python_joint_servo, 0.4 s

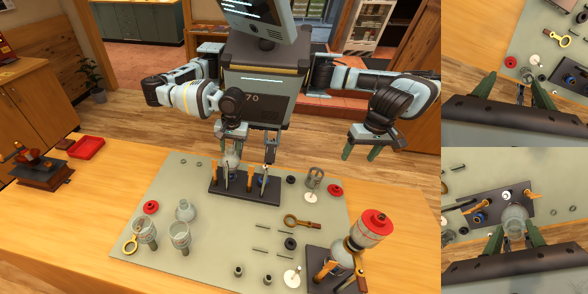R joints 115 25 -84 107 -85 96 -98, 434 -70 196, 1 0 -100, 0 -100 0, 47. L joints 132 70 -97 115 -78 98 -124, 417 357 240, 1 0 -100, 18 -98 0, 74. Torso joints 450. Base. Camera 1006 38 750, -71 -18 -68, -24 97 -1
right.servo_j([2.003, 0.444, -1.467, 1.871, -1.487, 1.676, -1.710])
right.gripper.move(0.047)
left.servo_j([2.310, 1.218, -1.687, 2.009, -1.362, 1.717, -2.159])
left.gripper.move(0.074)
torso.move(0.450)
base.move(0.000, 0.000, 0.000)

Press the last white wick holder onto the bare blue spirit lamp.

right.servo_j([2.056, 0.439, -1.421, 1.849, -1.422, 1.729, -1.715])
left.servo_j([2.303, 1.172, -1.665, 2.064, -1.338, 1.708, -2.112])
left.gripper.move(0.041)
